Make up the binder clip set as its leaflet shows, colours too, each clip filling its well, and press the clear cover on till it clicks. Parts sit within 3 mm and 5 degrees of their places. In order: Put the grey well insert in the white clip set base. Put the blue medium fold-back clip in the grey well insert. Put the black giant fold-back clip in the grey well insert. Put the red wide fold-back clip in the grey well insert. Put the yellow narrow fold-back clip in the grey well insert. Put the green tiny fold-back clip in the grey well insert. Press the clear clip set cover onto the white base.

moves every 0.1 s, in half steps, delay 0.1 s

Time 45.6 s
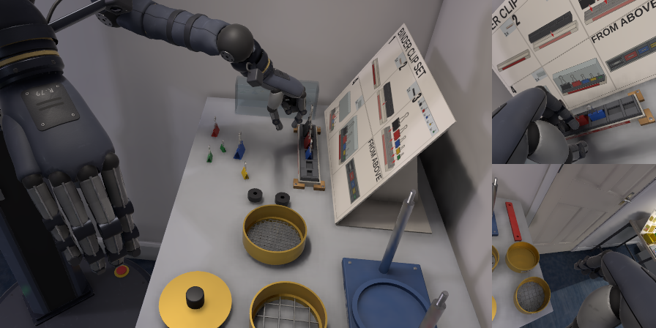C539 R468581327500600500561500421096t515488623i521606624m504606625r487607622l472604602e386538302 L527638450506600500402506479009t515470625i515436625m506456575r490460566l479461559e431588488

L421522458501478506500e490496506
L437518468501484506500e502492511
L458520478e510492512
L476522487500496502500e505498505
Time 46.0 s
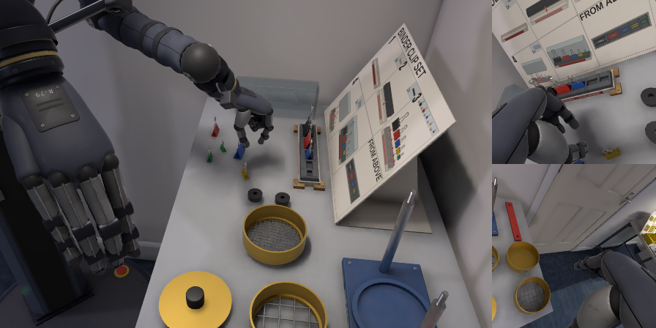C539 R468581328500600500561500421096t515488623i521606624m504606625r487607622l472604602e386538302 L510642440502600500407502464009t515470625i515436625m506456575r490460566l479461559e427588488

L489516494
hold
L500500500500500502500
hold
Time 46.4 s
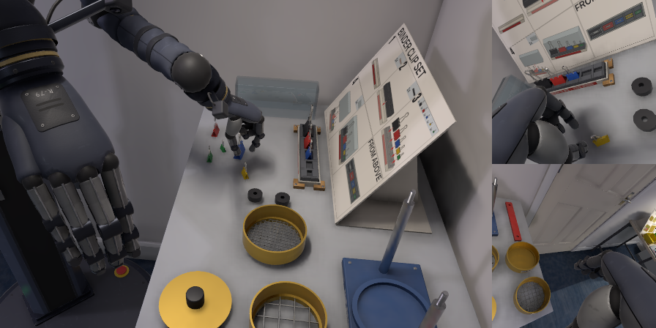C539 R468581327500600500561500421096t515488623i521606624m504606625r487607622l472604602e386538302 L506645439501600500408501462009t515470625i515436625m506456575r490460566l479461559e428588488

hold
L500510498
L501520494
L504524491500498500500
